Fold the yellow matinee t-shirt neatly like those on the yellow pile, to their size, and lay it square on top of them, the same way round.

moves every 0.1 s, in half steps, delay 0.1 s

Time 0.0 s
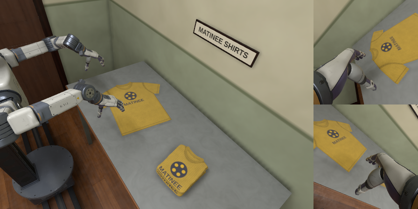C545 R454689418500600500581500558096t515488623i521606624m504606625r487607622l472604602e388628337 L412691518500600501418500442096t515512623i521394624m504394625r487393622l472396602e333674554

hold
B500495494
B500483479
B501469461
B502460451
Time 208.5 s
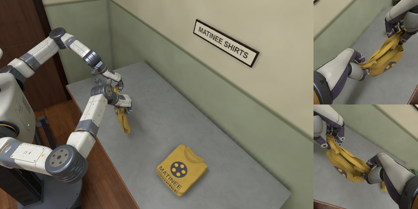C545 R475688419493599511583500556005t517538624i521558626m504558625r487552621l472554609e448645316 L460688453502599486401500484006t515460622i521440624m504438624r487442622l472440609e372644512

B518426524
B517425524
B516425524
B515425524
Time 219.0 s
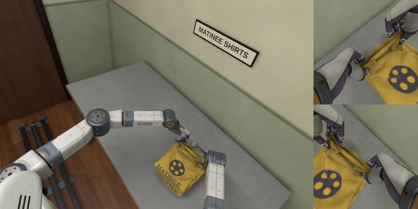C545 R577724368478597498560515579005t516538624i521558626m504558625r487552621l472554609e548668271 L552724395495597477412485455006t515460622i521440624m504438624r487442622l472440609e452669381

R508520507499500502500 L507518506499500502500
R507516506 L507516506
R505510504 L503512505
R501504502498500499500
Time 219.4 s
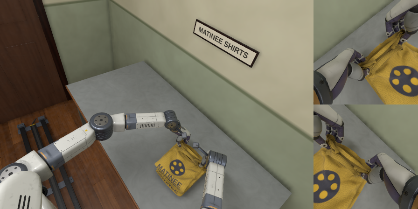C545 R578728369476597498560516579005t516538624i521558626m504558625r487552621l472554609e546671274 L554728396494597477412484455006t515460622i521440624m504438624r487442622l472440609e454671378

hold
R498500499500500500500
L500498500499500502500
hold
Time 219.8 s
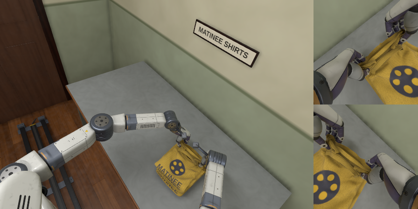C545 R578728369476597498560517578005t516538624i521558626m504558625r487552621l472554609e546671274 L553728397494597477412484455006t515460622i521440624m504438624r487442622l472440609e455671378

R502500501
hold
hold
hold
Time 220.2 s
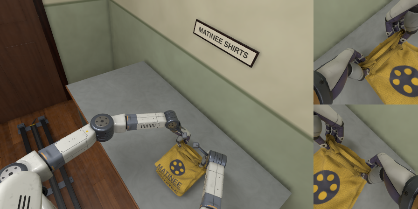C545 R579728369476597498560517578005t516538624i521558626m504558625r487552621l472554609e546671274 L553728396493597477412483455006t515460622i521440624m504438624r487442622l472440609e455671378

hold
L502502501
R502504501 L502504501
R502506501 L503508503501500498500
R503510503 L503510503
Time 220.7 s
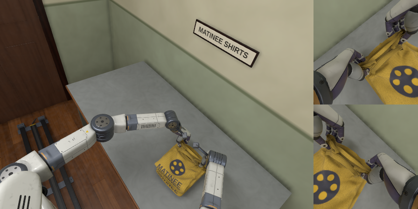C545 R579729369476597498560517579005t516538624i521558626m504558625r487552621l472554609e546671274 L554728396493597477412483455006t515460622i521440624m504438624r487442622l472440609e455672378

R503512503501500498500 L503512503
R503514503 L503514503502500499500
R505514504502500499500 L505516504
R505516504502500499500 L505516504
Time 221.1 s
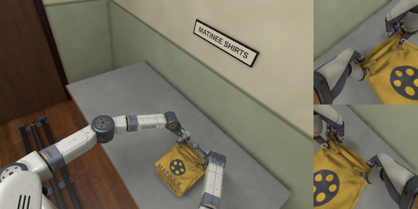C545 R580731370477597498560516579005t517538624i521558626m504558625r487552621l472554609e545673275 L555731397494597478412485455006t515460622i521440624m504438624r487442622l472440609e456674377

R505516504 L505514504501500498500
R506516502501500498500 L505514504
R503514503 L503514503
R504512501501500498500 L504512501501500498500
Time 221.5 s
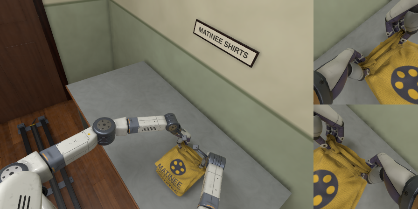C545 R581734370478598499560514579005t517538624i521558626m504558625r487552621l472554609e544675276 L556734398495597478412485455006t515460622i521440624m504438624r487442622l472440609e457676375

R504510501 L504510501
R502508501502500499500t499503499i499497499m500499500r500502501l500502500 L502506501502500499500
R500504500502500499500t498497500i499502499m500503500r500508501l500506500 L498502499502500499500i500505499m500501500
R499504498503500497500t498492500i500505499m500506500r500512500l500509500 L498500499503500497500t501498500i500503500r500499500l500498500
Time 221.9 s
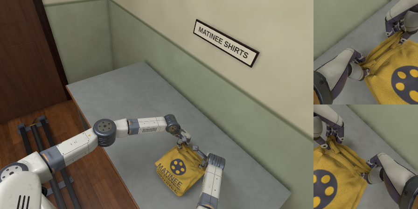C545 R581735371479598500560513579006t517538624i521558626m504558625r487553622l472555609e544676276 L556735398496598479412487454006t515460622i521440624m504438624r487442622l472440609e457676376

R499502498i500505500r500509500 L498500499t500507502i500497500m500497501r500494500l500494500
R499502498501500496500t498489501i500507500m501506500r500508500l500508500e507488492 L499500498502500499500t500512502i500494500m500496501r500492500l500491500
R499500498t498488501i500506500m500505500r500506500l500508500e505488491 L499500498502500499500t499514502i500492500m500494501r500491500l500491500
R499498498503500497500t499488501i500505500m500505500r500505500l500508500 L498500499501500496500t499513502i500492501m500495501r500494500l500494500
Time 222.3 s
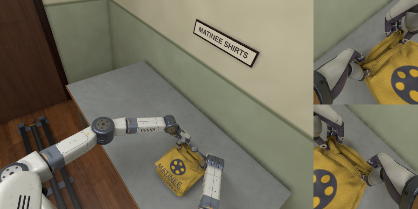C545 R581735371481598501560511579020t515530624i521566625m504565625r487565622l472565609e546674274 L556735398498598481412489454017t516468623i521436625m504435625r487435622l472433609e455676378

R497500497t499488500i500504500m500505500r500505500l500507500 L498498499501500496500t499512501i500494500m500495500r500494500l500494500
R498498499502500499500t500491500i500503500m500504500r500504500 L499498498503500497500t499510500i500497500m500496500
R498498499502500499500t500492499i500504500m500505500r500505500l500505500 L499498498t500509500i500497500m500496500r500496500l500495500e494488507
R499498498503500497500 L498498499502500499500t500502500m500496500r500497500
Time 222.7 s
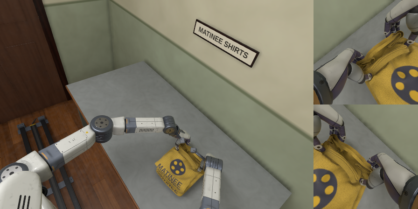C545 R580735370482598503561508579039t514517624i521571625m504571625r487571622l472573609e547674272 L555735397500598483411492454037t515481624i521429625m504429625r487428622l472426609e453675380

R497498497t500497500i500505500m500505500r500505500l500505500 L498496499501500496500t500501500i500495500m500495500r500495500l500495500
R499498498503500497500t501502500m500503500 L497498497501500496500t500499500
R498498499t501503501
Rt501504500 L500500500502500499500
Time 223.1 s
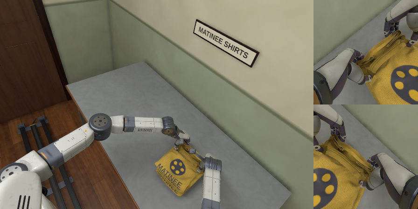C545 R580735370485599505561505579046t515515624i521576625m504576625r487577622l472579610e548673270 L555735397502599484411494454044t515483625i521424625m504424625r487423622l472421609e451674381

hold
Rt500501500
hold
hold
